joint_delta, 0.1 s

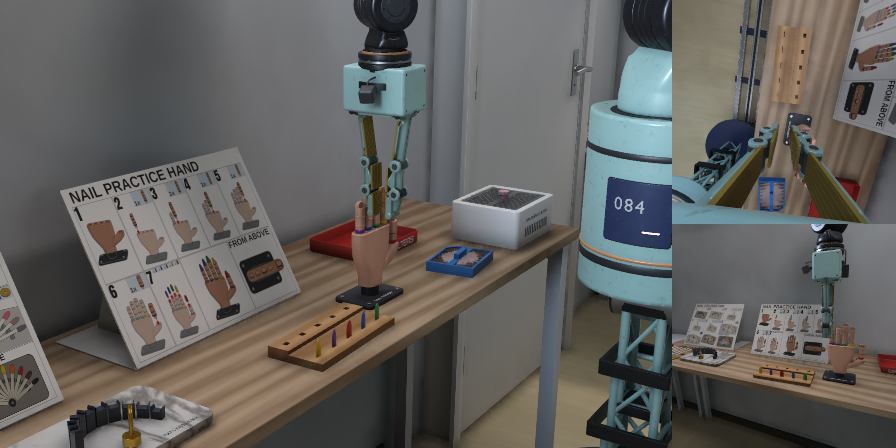R joints 40 39 134 -5 8 -37, 444 -349 201, -2 0 -100, 4 -100 0, 22. Torso joints 251. Camera 1794 505 623, -78 -56 -28, -58 82 0

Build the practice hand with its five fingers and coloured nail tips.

R471547486554459471500
